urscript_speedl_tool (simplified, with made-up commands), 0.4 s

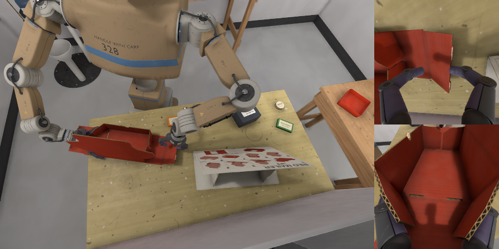R -379 875 274, 88 46 -3, -4 2 -100, 126, tips 0 -86 138, 0 81 140. L -36 837 242, -21 97 -8, 97 20 -14, 46, tips 0 32 129, 0 -31 131. Base. Camera 889, 5 91 40, 100 -5 0

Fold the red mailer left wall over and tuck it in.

right: speedl(in_tool([-0.001, 0.000, -0.001, 0.00, 0.00, 0.00]), a=5)
right: rq_move(0)
right: set_thumb([0.000, 0.000, 0.000])
right: set_index([0.000, 0.000, 0.000])
left: speedl(in_tool([-0.001, -0.006, -0.006, 0.00, 0.00, 0.00]), a=5)
left: rq_move(203)
left: set_thumb([0.000, -0.002, 0.004])
left: set_index([0.000, 0.000, 0.000])
set_base([0.000, 0.000, 0.000])
